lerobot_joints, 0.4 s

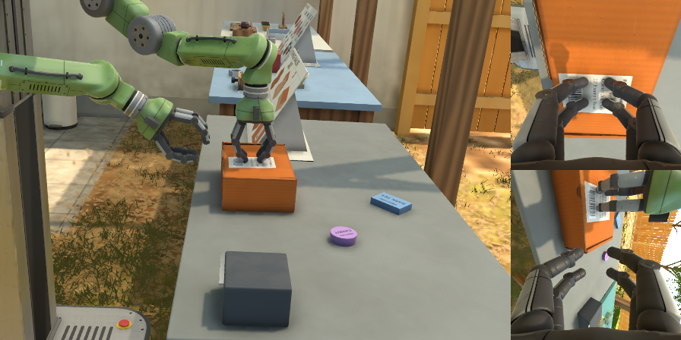R joints -20 -65 34 113 139 35 -150, 374 -160 953, 84 3 -54, 54 2 84, 34, tips 19 -25 146, 18 24 147, -18 24 146, -18 -25 147. L joints -31 11 40 45 39 -117 -108, 504 -54 899, 1 0 -100, 100 4 1, 22, tips 19 19 146, 18 -19 146, -18 -19 146, -18 18 146. Torso joints 816. Base. Camera 435 -1421 1384, 5 93 -36, 100 -3 6
{"right_j1.pos": -20.5, "right_j2.pos": -65.2, "right_j3.pos": 34.3, "right_j4.pos": 112.9, "right_j5.pos": 139.0, "right_j6.pos": 35.1, "right_j7.pos": -150.3, "right_grip.pos": 27, "right_thumb_x.pos": 18.6, "right_thumb_y.pos": -25.2, "right_thumb_z.pos": 146.4, "right_index_x.pos": 18.4, "right_index_y.pos": 24.4, "right_index_z.pos": 146.6, "right_middle_x.pos": -18.4, "right_middle_y.pos": 24.2, "right_middle_z.pos": 146.3, "right_ring_x.pos": -18.4, "right_ring_y.pos": -24.6, "right_ring_z.pos": 146.7, "left_j1.pos": -30.8, "left_j2.pos": 10.7, "left_j3.pos": 39.9, "left_j4.pos": 44.6, "left_j5.pos": 38.7, "left_j6.pos": -116.6, "left_j7.pos": -107.9, "left_grip.pos": 17, "left_thumb_x.pos": 18.6, "left_thumb_y.pos": 19.0, "left_thumb_z.pos": 146.4, "left_index_x.pos": 18.4, "left_index_y.pos": -19.0, "left_index_z.pos": 146.5, "left_middle_x.pos": -18.4, "left_middle_y.pos": -18.8, "left_middle_z.pos": 146.4, "left_ring_x.pos": -18.4, "left_ring_y.pos": 17.9, "left_ring_z.pos": 146.2, "t1.pos": 816.1, "forward.pos": 0.0, "left.pos": 0.0, "turn_left.pos": 0.0}

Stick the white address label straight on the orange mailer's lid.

{"right_j1.pos": -20.6, "right_j2.pos": -65.5, "right_j3.pos": 34.6, "right_j4.pos": 112.7, "right_j5.pos": 138.6, "right_j6.pos": 35.1, "right_j7.pos": -149.9, "right_grip.pos": 63, "right_thumb_x.pos": 18.6, "right_thumb_y.pos": -47.6, "right_thumb_z.pos": 146.4, "right_index_x.pos": 18.4, "right_index_y.pos": 47.6, "right_index_z.pos": 146.7, "right_middle_x.pos": -18.4, "right_middle_y.pos": 48.4, "right_middle_z.pos": 146.4, "right_ring_x.pos": -18.4, "right_ring_y.pos": -47.7, "right_ring_z.pos": 146.8, "left_j1.pos": -30.2, "left_j2.pos": 5.9, "left_j3.pos": 48.2, "left_j4.pos": 49.0, "left_j5.pos": 46.2, "left_j6.pos": -129.1, "left_j7.pos": -101.1, "left_grip.pos": 61, "left_thumb_x.pos": 18.0, "left_thumb_y.pos": 48.3, "left_thumb_z.pos": 146.4, "left_index_x.pos": 18.4, "left_index_y.pos": -48.1, "left_index_z.pos": 146.9, "left_middle_x.pos": -18.4, "left_middle_y.pos": -47.9, "left_middle_z.pos": 146.6, "left_ring_x.pos": -18.4, "left_ring_y.pos": 49.1, "left_ring_z.pos": 146.3, "t1.pos": 816.5, "forward.pos": 0.0, "left.pos": -0.1, "turn_left.pos": 0.0}
